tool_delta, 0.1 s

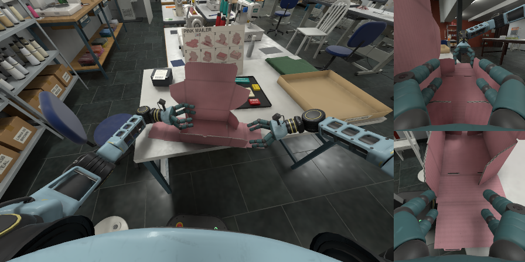R 256 495 349, -81 57 11, 13 0 99, 75, tips 18 -46 131, 19 45 131, -19 46 131, -19 -46 131. L -26 428 407, 99 -10 -11, -12 0 -99, 60, tips 18 38 131, 19 -38 131, -19 -38 132, -19 38 131. Base. Head 3 53. Camera 1333, 0 80 60, 100 0 0

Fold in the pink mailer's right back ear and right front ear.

R506467508491500508501t500499500i500501500m500500500r500499500 L497500501500501500501t500499500i500500500m500500500r500500500 B500500500 E500499
